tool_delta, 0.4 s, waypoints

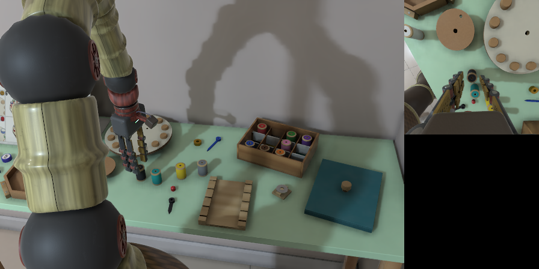R -230 773 897, 1 100 -1, 49 0 87, 43. Base. Camera 843, -3 61 79, 100 5 0

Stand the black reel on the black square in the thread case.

R500500516500501500460 B500500500
